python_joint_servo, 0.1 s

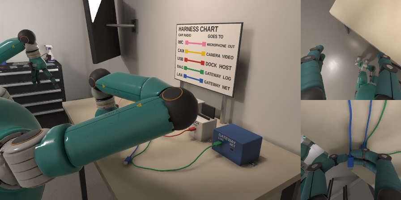R joints 133 72 -69 137 -68 97 -33, 354 -151 48, 8 -11 -99, 63 -77 14, 8, tips 0 -15 129, 12 8 130, -12 12 131. L joints 140 125 -66 126 -67 111 -35, 340 419 165, 24 9 -97, 33 -94 0, 126, tips 0 75 145, 12 -74 147, -12 -74 147. Torso joints 306. Base. Camera 0 -706 432, 65 69 -31, 73 -68 0
right.servo_j([2.321, 1.250, -1.211, 2.391, -1.188, 1.697, -0.580])
right.gripper.move(0.008)
right.move_thumb(0.000, -0.015, 0.129)
right.move_index(0.012, 0.008, 0.130)
right.move_middle(-0.012, 0.012, 0.131)
left.servo_j([2.452, 2.187, -1.144, 2.198, -1.163, 1.930, -0.613])
left.gripper.move(0.126)
left.move_thumb(0.000, 0.075, 0.145)
left.move_index(0.012, -0.074, 0.147)
left.move_middle(-0.012, -0.074, 0.147)
torso.move(0.306)
base.move(0.000, 0.000, 0.000)

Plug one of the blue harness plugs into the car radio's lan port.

right.servo_j([2.335, 1.236, -1.207, 2.341, -1.181, 1.722, -0.595])
right.gripper.move(0.000)
right.move_thumb(0.000, -0.008, 0.126)
right.move_index(0.012, 0.002, 0.128)
right.move_middle(-0.012, 0.005, 0.128)
